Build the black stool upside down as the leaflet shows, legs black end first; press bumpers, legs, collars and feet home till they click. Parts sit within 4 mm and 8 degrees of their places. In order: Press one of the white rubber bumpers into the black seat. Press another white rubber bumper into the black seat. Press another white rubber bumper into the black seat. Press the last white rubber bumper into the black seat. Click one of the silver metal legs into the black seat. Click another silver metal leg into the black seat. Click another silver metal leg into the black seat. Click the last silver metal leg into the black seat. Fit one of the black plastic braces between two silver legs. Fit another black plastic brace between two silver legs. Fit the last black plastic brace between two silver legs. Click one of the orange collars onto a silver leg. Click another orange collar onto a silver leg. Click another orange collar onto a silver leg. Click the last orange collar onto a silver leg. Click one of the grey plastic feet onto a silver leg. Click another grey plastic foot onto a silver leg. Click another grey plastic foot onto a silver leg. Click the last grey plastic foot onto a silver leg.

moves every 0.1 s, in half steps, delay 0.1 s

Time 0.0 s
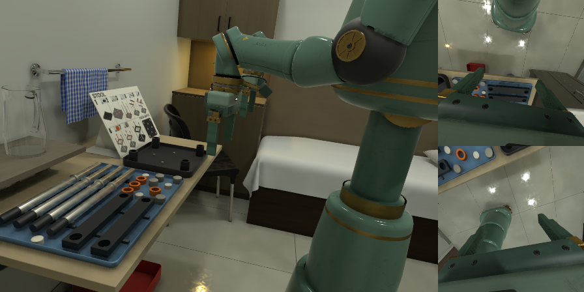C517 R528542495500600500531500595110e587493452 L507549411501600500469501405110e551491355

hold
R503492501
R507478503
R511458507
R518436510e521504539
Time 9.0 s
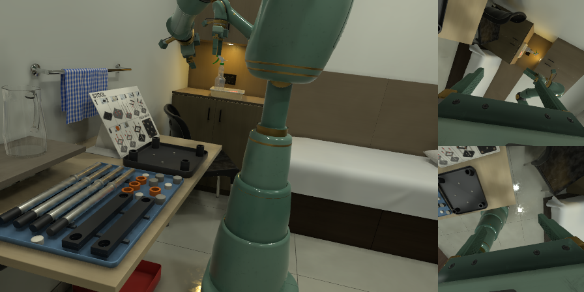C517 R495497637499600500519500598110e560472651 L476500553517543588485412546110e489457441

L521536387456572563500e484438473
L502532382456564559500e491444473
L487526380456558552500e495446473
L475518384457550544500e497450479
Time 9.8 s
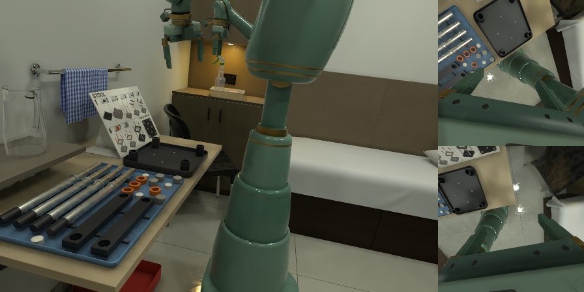C517 R495497637499600500519500598110e560472651 L473509504514596523581475553110e487434428

L473486435475518520500
L478488448479514515500
L484488461481510511500
L487490475488506507500
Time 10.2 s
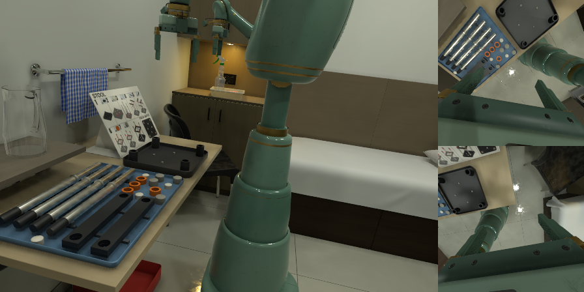C517 R495497637499600500519500598110e560472651 L468507491503600504590496544110e488428425

L493494488493504504500
L500500496
L502500499500500500500
hold
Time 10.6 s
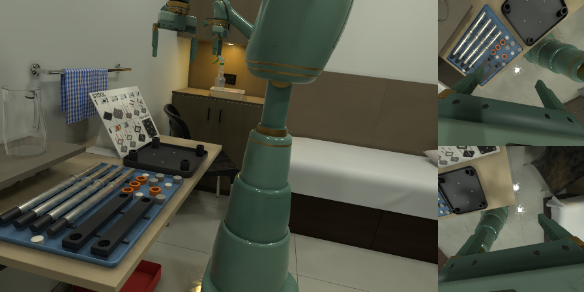C517 R495497637499600500519500598110e560472651 L467506488500600500591500541110e488427425

hold
L500500500
R500504500 L500504500e501512502
R500512500e500512500 L500512500e503522498
R502518499e500520500 L502520499e503526498
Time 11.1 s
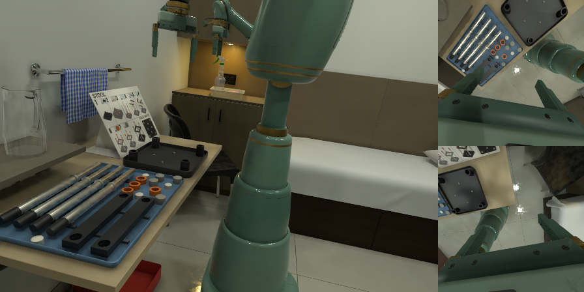C517 R495497637499600500519500598110e560473651 L467506488500600500591500542110e489428424

R502524499e501526502 L500524500e502532499
R500532500e499532503 L501532502e502538499
R500538500e500538500 L500538500e502544499
R500544500e502544496 L500544500e502548499
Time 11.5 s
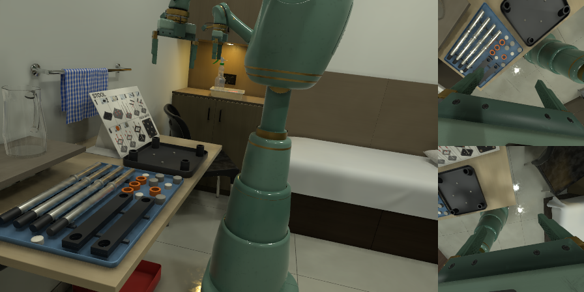C517 R495503637499600500519500598110e560478651 L467512488500600500591500542110e489435424

R500550500e503548493 L502550499e502550499
R502548499e502546496 L502546499e502548499
R502542499e502542499 L500542500e502544499
R501540502e500540500 L501540502e500544500
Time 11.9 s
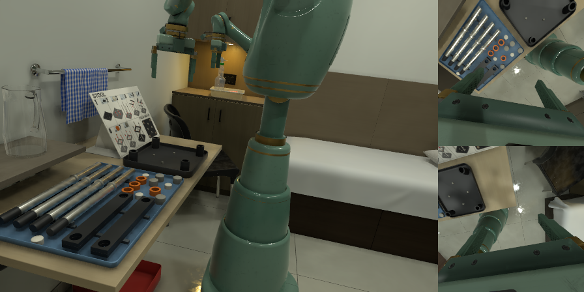C517 R495514637499600500519500598110e560489650 L467523488500600500591500542110e489446424

R501538502e498540501 L501540502e500544500
R500538500e498540501 L500538500e501544497
R500540500e498540501 L500540500e501544497
R500540500e499540503 L502540499e499542498
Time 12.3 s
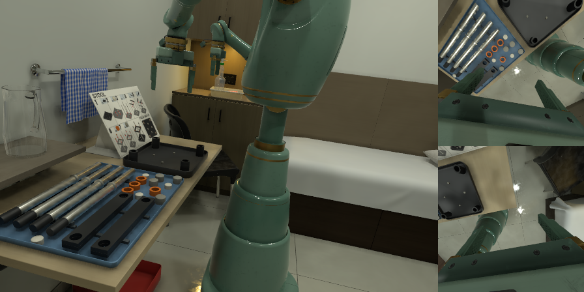C517 R495523637499600500519500598110e560498650 L467532488500600500591500542110e489456424

R500540500e499540503 L502540499e499542498
R500542500e500542500 L500542500e500544500
R502540499e500540500 L500540500e500544500
R502538499e498538501 L500538500e499542498
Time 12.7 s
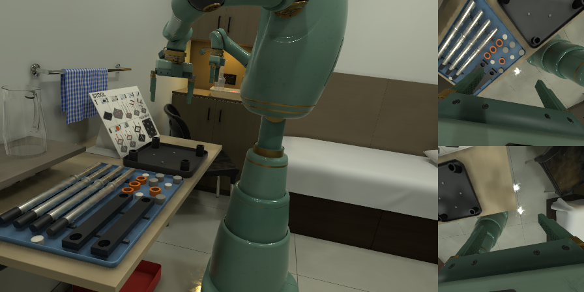C517 R495532637499600500519500598110e560507651 L467541488500600500591500542110e489465424

R500536500e498538504 L502538499e499542498
R500540500e498542501 L502540499e499544498
R500540500e498542501 L500540500e499544498
R502542499e500542500 L500542500e497546499
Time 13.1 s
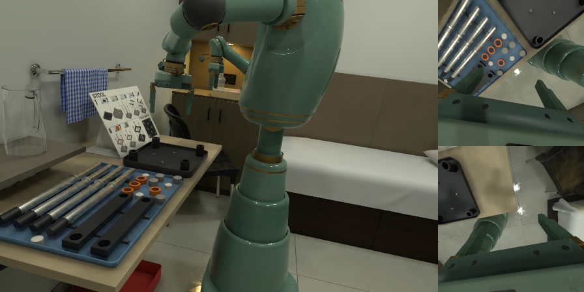C517 R495541637499600500519500598110e560516651 L467550488500600500591500542110e489475423

R500540500e499540503 L500540500e497544499
R500542500e498540501 L500542500e497544499
R500540500e499540503 L500540500e497544499
R502540499e499540503 L500540500e499544498
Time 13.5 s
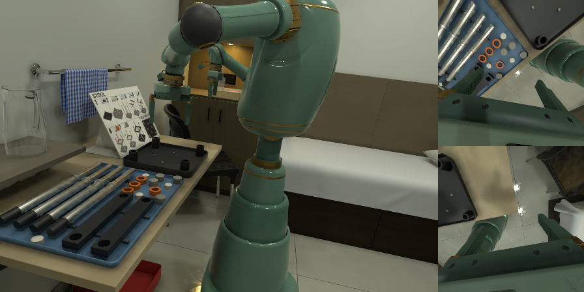C517 R495551637499600500519500598110e560525651 L467560488500600500591500541110e489485423

R501540502e498542501 L500542500e497546499
R501540502e498542501 L502542499e497546499
R502542499e499540503 L502540499e496544498
R502540499e498538504 L500538500e496544498
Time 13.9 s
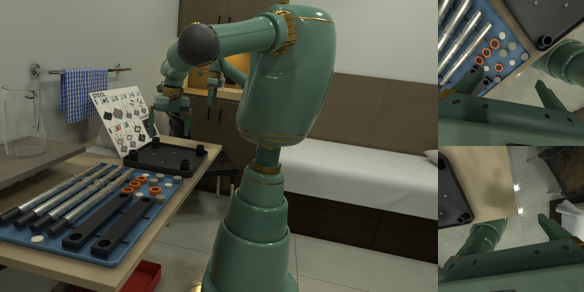C517 R495560637499600500519500598110e560535652 L467569488500600500591500542110e488495423

R500540500e497542502 L500540500e496546498
R500544500e498544501 L500544500e497548499
R500542500e499542503 L503542501e496546498
R500542500e499542503 L503542501e496548498
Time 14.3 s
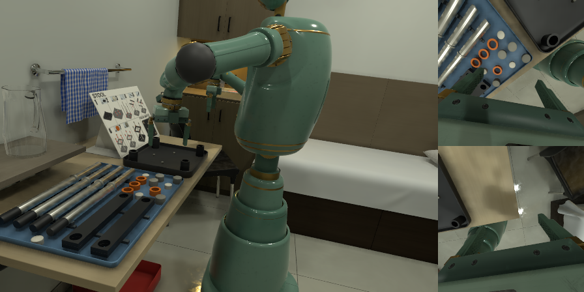C517 R495569637499600500519500598110e560544652 L467578488500600500591500541110e487505422

R502540499e498540501 L500540500e496546498
R502538499e498540501 L499540498e496544498
R500536500e496538505 L500536500e496544498
R500530500e494532510 L500530500e495542496
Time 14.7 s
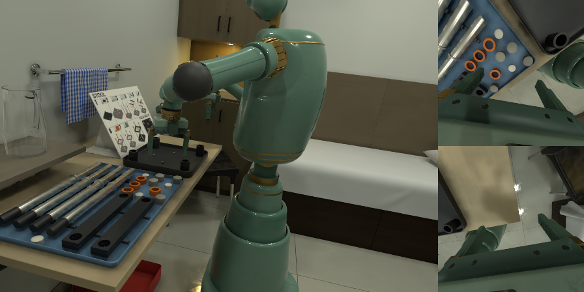C517 R495578637499600500519500598110e560553653 L467587488500600500591500542110e487516422

R500520500e494524510 L500522500e498534497
R500514500e499516505 L500514500e499522498
Re500508500 Le500512500
hold
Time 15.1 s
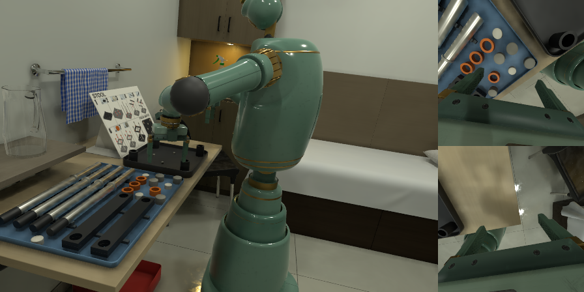C517 R495583637499600500519500598110e559559654 L467592488500600500591500541110e486523421

hold
L502502499
hold
hold
L504510495500498500460
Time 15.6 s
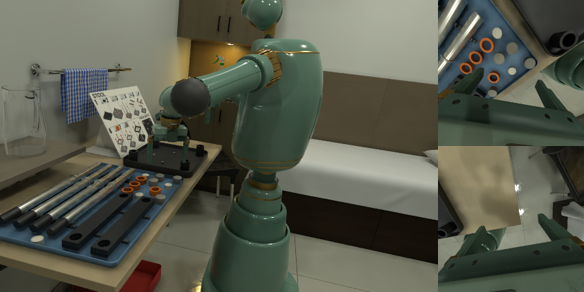C517 R495584637499600500519500598110e559559654 L467593488500600500591500541110e486523421

L507522491499498498460
L511536487501500497460
L512544486501500497464
L509538488
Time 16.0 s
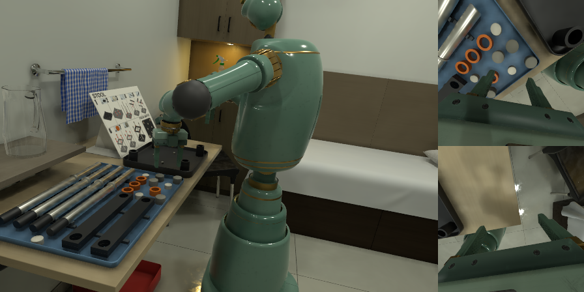C517 R495584637499600500519500598110e559559654 L468597487501600500591499542068e488525420

L508528493499500498500
L505514497
hold
hold
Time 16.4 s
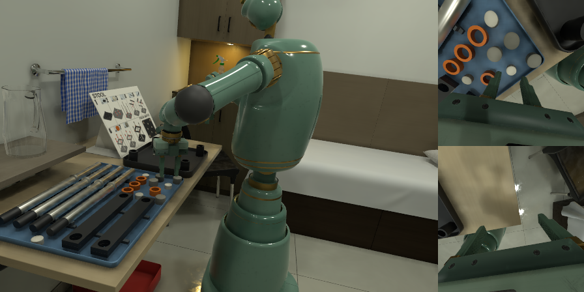C517 R495584637499600500519500598110e559559654 L470604485503600499591498542041e489527420

L500516500500500500497
L499532498
L499540498
L500540500
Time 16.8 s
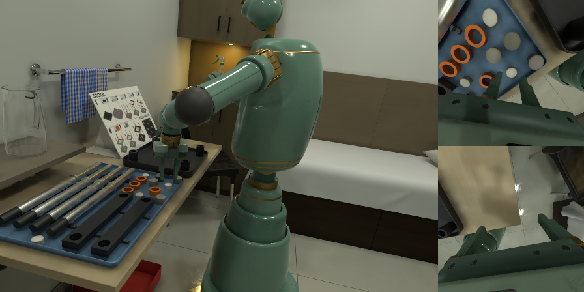C517 R495584637499600500519500598110e559559654 L470607485503600499591498542038e489529421

L501532502
L501520502
L500510500
hold
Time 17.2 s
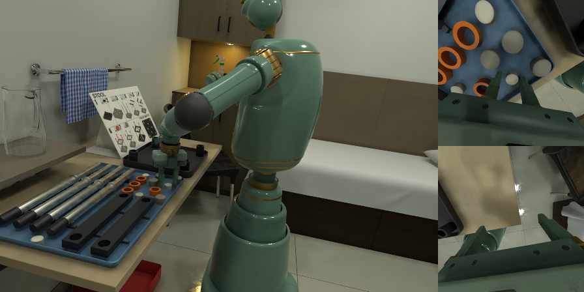C517 R495584637499600500519500598110e559559654 L470614485503600499590498543038e489532422

hold
L502500499500500500462
hold
hold
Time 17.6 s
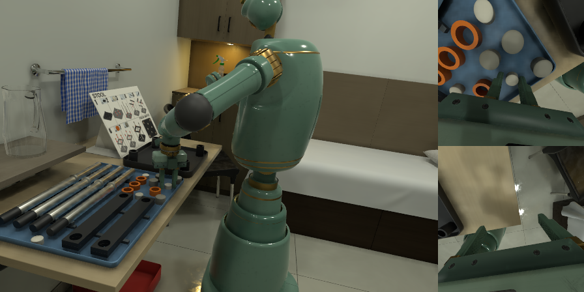C517 R495584637499600500519500598110e559559654 L470615485503600499591497542025e489532422

hold
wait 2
L500488500
L498476501
L499460503
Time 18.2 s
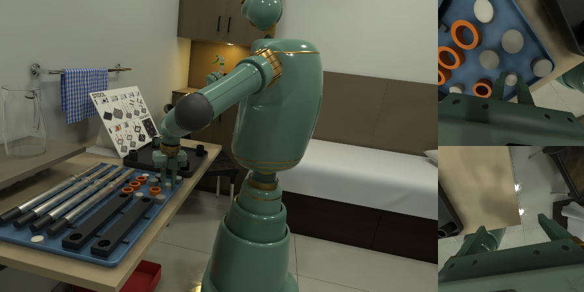C517 R495584637499600500519500598110e559559654 L470614485503600499591498542024e489532422

L500448507
L497446530500504500500
L495452554500508500500
R501500502 L493462579500510500500
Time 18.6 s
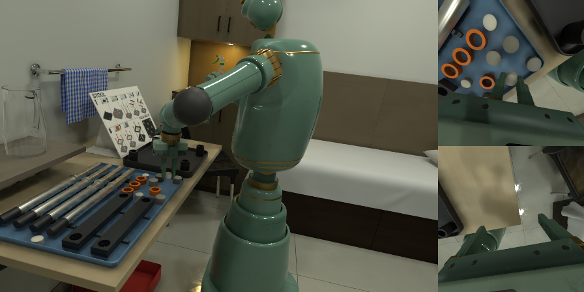C517 R495584637499600500519500598110e559559654 L469604488502600500591498541024e487529422

L492470596500512500500
L491474603500514500500
L492476605500514500500
L493484606500514500500
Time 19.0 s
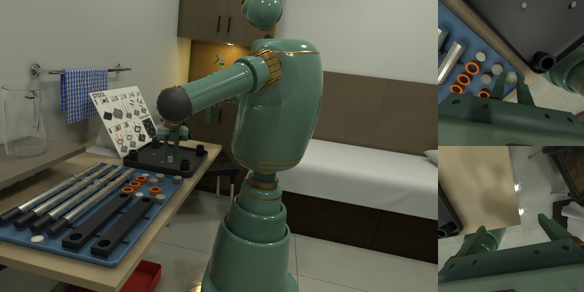C517 R495584637499600500519500598110e559559654 L467597507502600499595498532024e474531437

L492492605503514501500
L491498606503514501500
L492502607500512500500
L492504607501512502500
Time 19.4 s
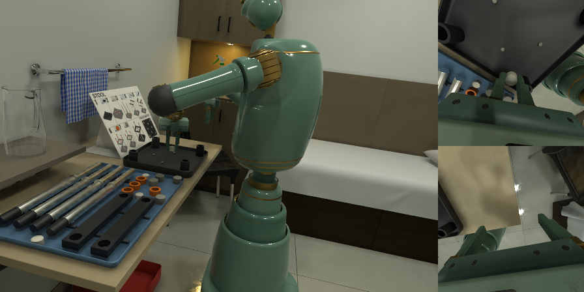C517 R495584637499600500519500598110e559559654 L464595530503600499598498522024e464533460

L491508603503512501500
L493512597503512501500
L492516588501510502500
L493524574501508502500
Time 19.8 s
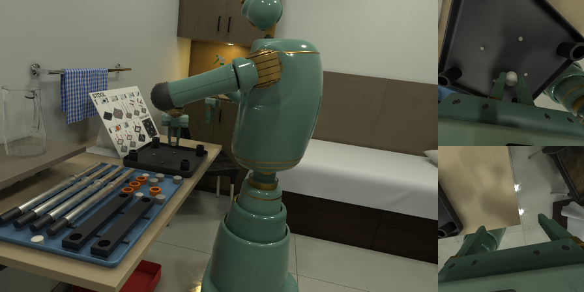C517 R495584637499600500519500598110e559559654 L462597554503600498599497513024e461534483

L494530557503508501500e511502558
L496526537
L496518521501502502500
L498510508
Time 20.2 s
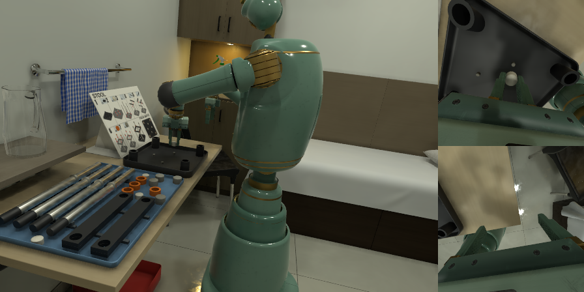C517 R495584637499600500519500598110e559559654 L460603567502600498600498508024e464534498

hold
hold
hold
L502500499
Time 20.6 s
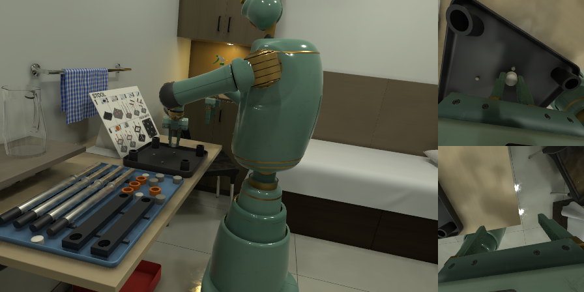C517 R495584637499600500519500598110e559559654 L460604568502600498600498507024e464535499

L501506502
L503516505
L504524507
L505530509
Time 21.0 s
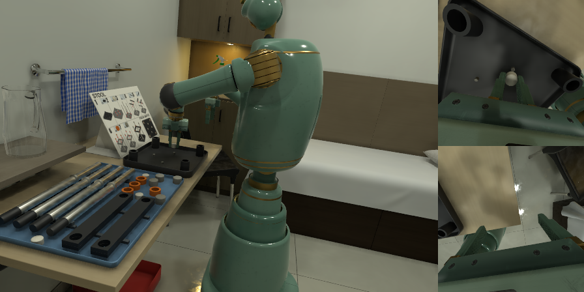C517 R495584637499600500519500598110e559559654 L460606569502600498600498507024e465536500

L503528505
L501522502
L500514500
L500510500
